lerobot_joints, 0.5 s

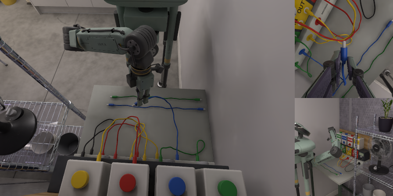R joints 66 116 -50 114 119 -106 118, 596 5 256, 23 -3 -97, -82 -55 -17, 12. Torso joints 571. Base. Camera 864 55 802, -45 -4 -89, -6 100 -2
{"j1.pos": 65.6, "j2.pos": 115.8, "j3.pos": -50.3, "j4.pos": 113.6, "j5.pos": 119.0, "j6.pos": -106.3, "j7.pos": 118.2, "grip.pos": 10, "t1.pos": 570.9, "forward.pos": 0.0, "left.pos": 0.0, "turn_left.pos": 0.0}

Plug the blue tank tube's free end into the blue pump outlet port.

{"j1.pos": 49.6, "j2.pos": 108.0, "j3.pos": -55.8, "j4.pos": 110.8, "j5.pos": 108.4, "j6.pos": -94.8, "j7.pos": 100.1, "grip.pos": 0, "t1.pos": 571.9, "forward.pos": 0.3, "left.pos": 0.0, "turn_left.pos": 0.0}
